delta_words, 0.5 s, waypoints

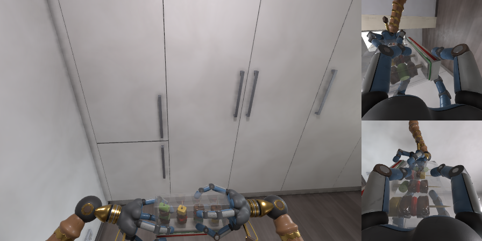R 67 558 395, -100 -1 -5, -3 -71 71, 76, tips 0 -49 178, 46 -2 178, -2 46 177, -48 0 178. L -56 633 388, 92 40 4, -25 65 -72, 80, tips 0 49 179, 49 0 179, -1 -51 179, -49 0 179. Base. Head -3 26. Camera 784, 0 44 90, 100 0 0

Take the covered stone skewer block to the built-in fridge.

R up 3 near 1 tipleft 1 close 15t498530487i464523481m523463481r540480479 L up 1 near 1 tipaway 0 close 15t500493498i492498498m502509498r508501498 B514500506
